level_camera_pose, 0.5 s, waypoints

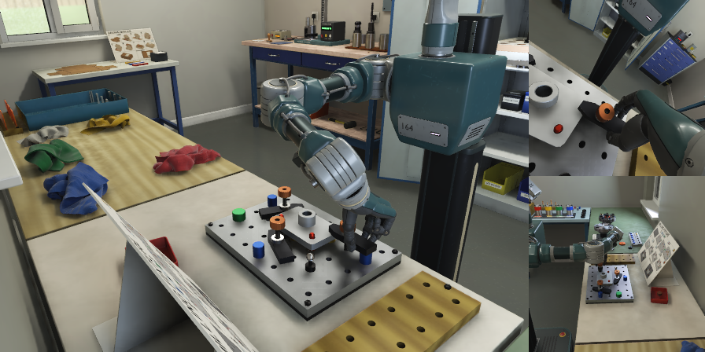R 170 444 660, -4 100 4, 81 1 59, 30, tips 15 25 125, 23 70 125, 6 70 126, -10 42 56, -22 41 51. Base. Camera 484, -2 41 91, 100 4 0
R543611415496600504581501559030t500500500i500500500m500500500r500500500l500500500 B500500500

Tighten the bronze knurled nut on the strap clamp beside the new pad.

R540605419500600500581500559041t500494500i500504500m500504500r500499508l500499506
